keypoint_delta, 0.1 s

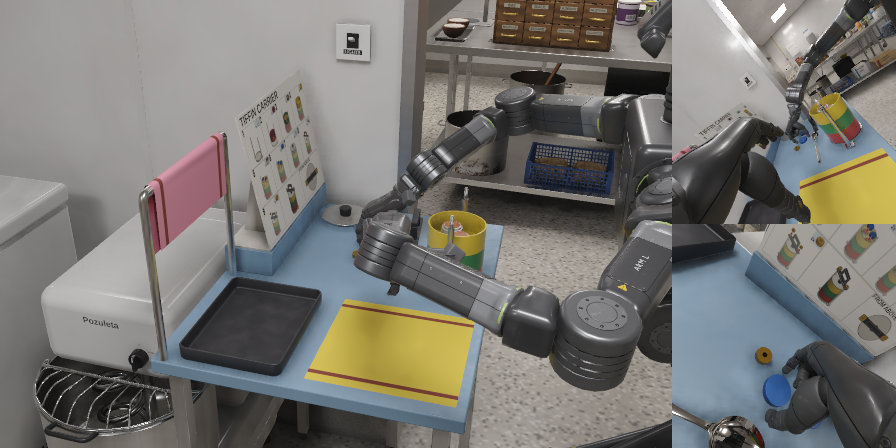R 96 806 1485, 0 100 0, -96 0 29, 36, tips 15 11 125, 15 82 126, 6 43 74, -10 40 66, -22 40 59. L 104 614 1081, 6 86 50, -10 50 -86, 96, tips 15 12 123, 21 -106 124, 4 -106 125, -13 -107 122, -28 -104 102. Base. Camera 1642, 0 45 89, 100 0 0

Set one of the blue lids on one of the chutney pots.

R500502499504500499495500501t500500500i500499500m500500500r500500500l500500500 B500500500
